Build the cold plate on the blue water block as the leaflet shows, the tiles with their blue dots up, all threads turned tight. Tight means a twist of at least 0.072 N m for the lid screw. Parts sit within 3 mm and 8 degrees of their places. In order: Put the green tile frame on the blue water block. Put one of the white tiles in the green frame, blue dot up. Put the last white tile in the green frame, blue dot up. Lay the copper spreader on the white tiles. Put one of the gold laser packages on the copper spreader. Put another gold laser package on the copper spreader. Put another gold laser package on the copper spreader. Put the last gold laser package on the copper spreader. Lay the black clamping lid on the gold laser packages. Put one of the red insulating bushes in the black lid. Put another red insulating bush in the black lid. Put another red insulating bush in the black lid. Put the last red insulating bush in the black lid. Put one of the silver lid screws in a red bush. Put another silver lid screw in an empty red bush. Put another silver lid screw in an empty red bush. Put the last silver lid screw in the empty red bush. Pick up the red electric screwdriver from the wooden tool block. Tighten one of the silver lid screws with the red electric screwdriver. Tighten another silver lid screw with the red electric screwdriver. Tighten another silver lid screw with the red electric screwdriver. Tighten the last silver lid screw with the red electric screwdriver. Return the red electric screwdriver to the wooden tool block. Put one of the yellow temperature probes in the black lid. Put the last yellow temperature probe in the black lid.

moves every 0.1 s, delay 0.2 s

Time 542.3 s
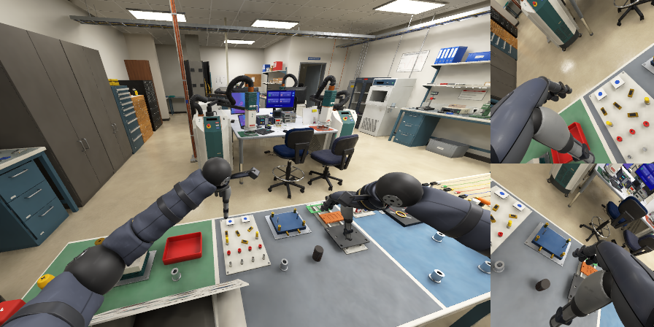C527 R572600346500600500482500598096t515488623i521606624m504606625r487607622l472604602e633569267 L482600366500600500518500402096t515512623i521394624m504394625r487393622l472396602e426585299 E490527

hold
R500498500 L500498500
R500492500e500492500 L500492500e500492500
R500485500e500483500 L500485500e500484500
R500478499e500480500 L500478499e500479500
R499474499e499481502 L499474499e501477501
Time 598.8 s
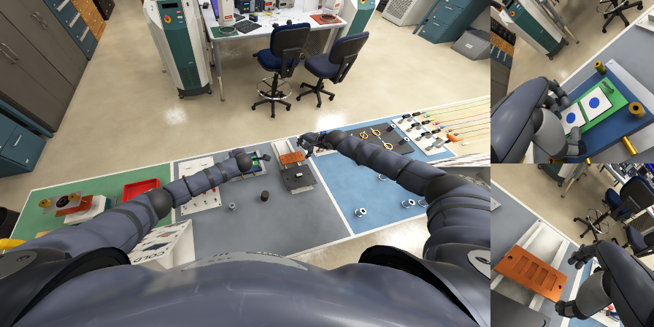C558 R573664369500600500475500597063t515508624i524586626m506586625r490540566l479539559e616586281 L496676358495600504520505402022t517479607i517429608m506456563r490457556l478459552e436615287 E500559

L500501500
hold
L501500501
hold
L501501500
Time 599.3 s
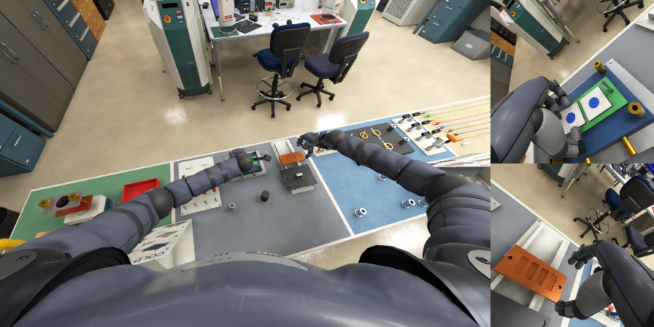C558 R573664369500600500475500597063t515508624i524586626m506586625r490540566l479539559e617586281 L496676358495600504520505402022t517479607i517429608m506456563r490457556l478459552e436615287 E500559

L500502500
hold
L499502500
hold
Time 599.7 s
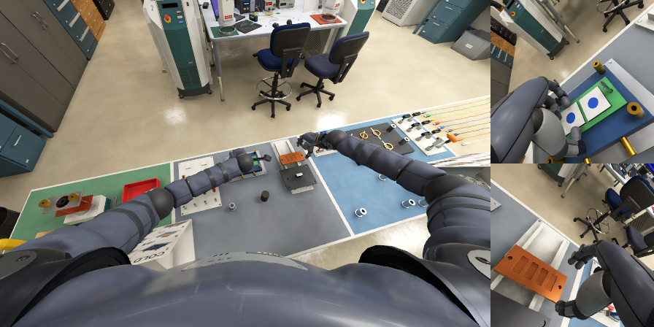C558 R573664369500600500475500597063t515508624i524586626m506586625r490540566l479539559e617586281 L496677358495600504520505402022t517479607i517429608m506456563r490457556l478459552e437615287 E500559

hold
L499501500t499493498i501507497l500500499
L499500500t500498499i501503499l500500499
Lt500501500i500499500l500500501
L500498500t500503500i500498500l500500501
L500494500t499504500i499496500
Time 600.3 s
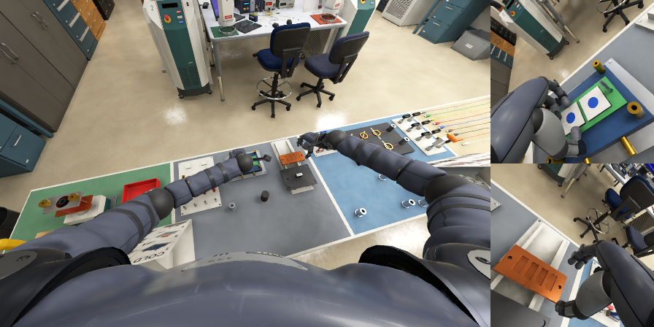C558 R573664369500600500475500597063t515508624i524586626m506586625r490540566l479539559e617586281 L496677358495600504520505402022t517479607i517429608m506456563r490457556l478459551e436615287 E500559

L500488500t499505501i499493500m500501502r500501502l501500501
L500483500t499503500m500501506l500500503
L500479500r500502506l501502505
L500475500m500500506r500501504l500501503
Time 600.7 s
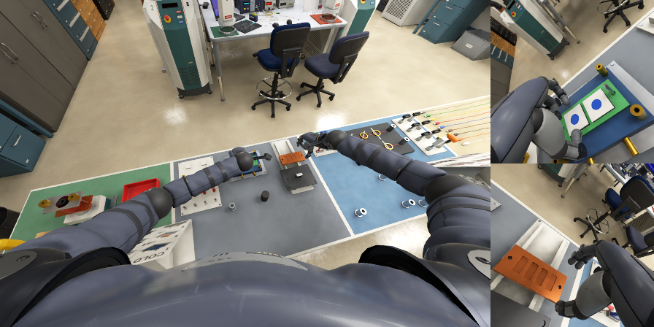C558 R573664369500600500475500597063t515508624i524586626m506586625r490540566l479539559e617586281 L496672358495600504520505402030t516484607i516423608m506457565r490458558l478459553e435615287 E500559

L500472500m500500506
L500471500i500500499r500500502l501500502e495492509
L500474500
L500484500r500500502
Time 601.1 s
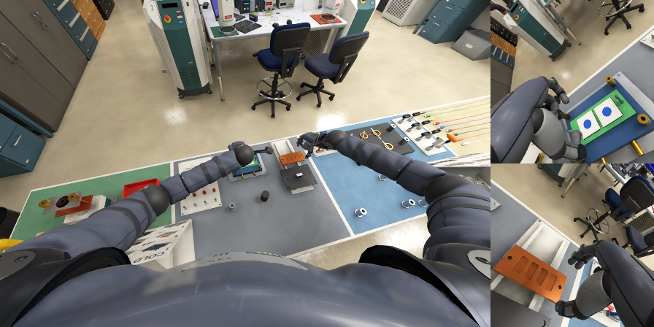C558 R573664369500600500475500597063t515508624i524586626m506586625r490540566l479539559e617586281 L496660358495600504520505402030t516484607i516422608m506457573r490459562l478460556e433613290 E500559

Lm500500501r500500502l500500502
Lr500500502
Lr500500502
R499500499 Lt500497499i500504500l501501501
R493501498 L500500500t500498500i500502500l501501500
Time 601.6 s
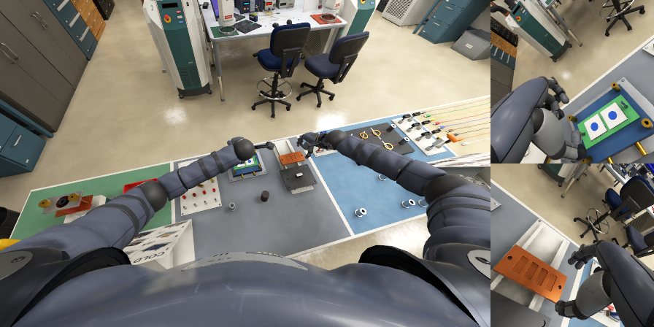C558 R573664369500600500475500597063t515508624i524586626m506586625r490540566l479539559e617586281 L496656358495600504520505402030t516484607i516422607m506457574r490459565l478460559e433612291 E500559

R485503496 Lt500495499i500504499m500500498r500500499l501500498
R479504495 Lt500499500i500501500m500499500r500500501l501500500
R477506494 Lt500497499i500503499m500500499r500500499l500500499
R481511495 Lt501499500i500501501m500500501r500500501l500500501
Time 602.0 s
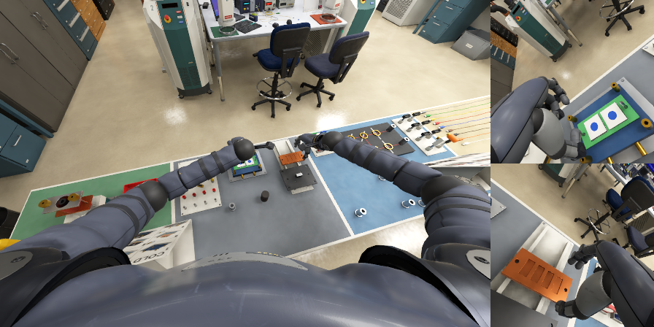C558 R568665368500600500476500597063t515508624i524586626m506586625r490540566l479539559e615588281 L496656358495600504520505402025t516480606i516425607m506457573r490459565l479461559e433612291 E500559

R487516496 Li500502500
R493516498e493506503 Li500500501
R498515500 Lt500499500i500502500
R500512500 Lt500501500i500500501
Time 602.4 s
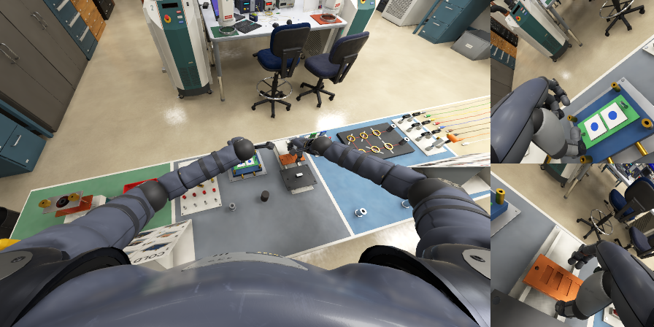C558 R562671366500600500475500597063t515508624i524586626m506586625r490540566l479539559e611592282 L496656358495600504520505402023t517479606i517427607m506457574r490460566l479461559e433612291 E500559

R500509499 Lt500501500
R500505500 Li500499500
hold
hold
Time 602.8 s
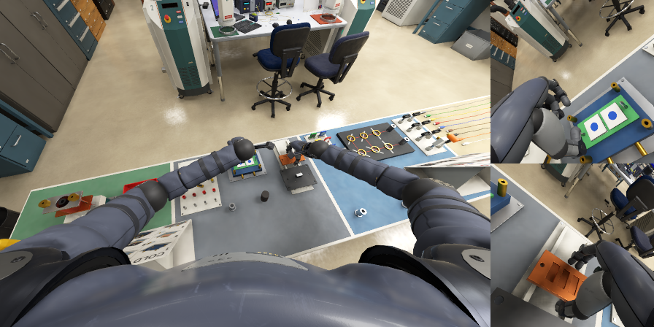C558 R561675366500600500475500597063t515508624i524586626m506586625r490540566l479539559e610594283 L496656358495600504520505402023t517480606i517427608m506457574r490459566l479461559e433612291 E500559

hold
Rt500505500i500496500m500495500
hold
Rt500505500m500495500
Rt500504500i500496500m500495500
Rt500499500i500496500m500495500
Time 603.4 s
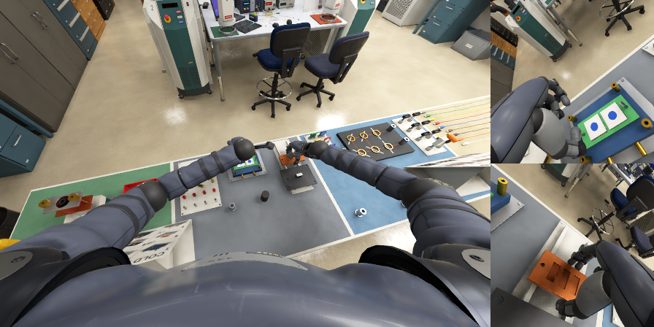C558 R561675366500600500475500597056t515512624i524583626m506582626r490540566l479539559e610594283 L496656358495600504520505402023t517480606i517427607m506457574r490459566l479461559e433612291 E500559

Ri500495500m500500499
Rt500505499i500498499m500497499r500500499
R500500499t501519498i499493499m500492498r500500497l500501498
Rt502530494i499488498m500486497l501500497
Rt502531493i499486498m500485496r500500497l501501497
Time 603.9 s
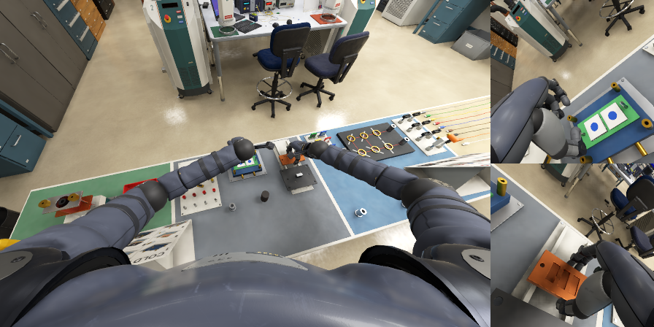C558 R561675366500600500475500597052t515513624i524580625m506580625r490540565l478539559e610594283 L496656358495600504520505402023t517480606i517427607m506457574r490459566l479461559e433612291 E500559

R500496500t502531493i499484498m500483496r500500497l501501498 L495501499
R500489500r500500497l501501498 L487502496500499500500
R498477500m499483496r500500497l500500498 L478503493500498500500
R495462500t503531493r500500497l500500498 L471503491500497500500
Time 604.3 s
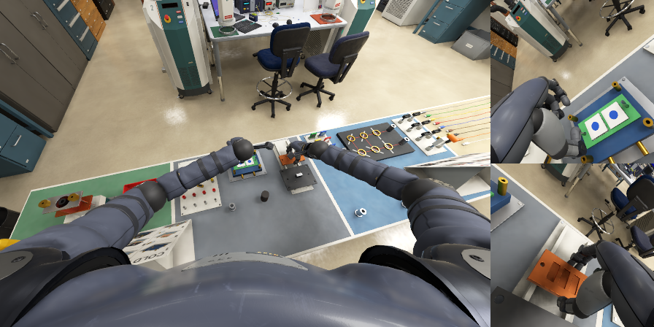C558 R561674366500600499475501597050t515514624i524579626m507579625r490540562l479540555e610593282 L493657357495600504521505402023t517480606i517427607m506457574r490459566l479461560e430612289 E500559

R485457498 L464505488500495499500
R469464496r500501497l500501498 L458506486499494498500e467501483
R456478494 L453507486499493498500e464498481
R449489494 L449508486499492498500e464497478
